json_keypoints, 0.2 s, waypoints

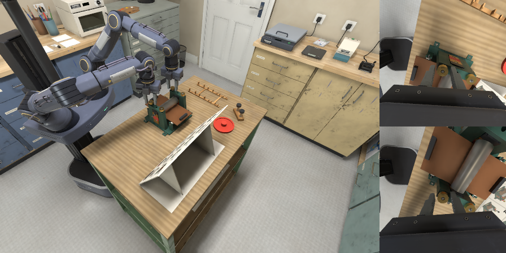R 523 38 152, 0 0 -100, 99 16 0, 36. L 584 189 152, 0 0 -100, 100 -9 0, 36. Base. Camera 914 -609 777, -18 65 -74, 95 30 4
{"right": {"points": [523.3, 37.8, 272.4, 495.2, 33.6, 152.4, 550.6, 42.8, 152.3]}, "left": {"points": [584.3, 189.4, 272.3, 611.6, 186.7, 152.2, 556.1, 191.9, 152.4]}, "base": [0.0, 0.0, 0.000]}

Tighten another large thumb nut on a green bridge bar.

{"right": {"points": [524.4, 37.2, 271.8, 509.0, 26.9, 151.8, 538.5, 47.8, 151.7]}, "left": {"points": [584.4, 189.1, 272.4, 600.6, 195.2, 152.3, 567.2, 182.5, 152.5]}, "base": [0.0, -0.1, 0.000]}
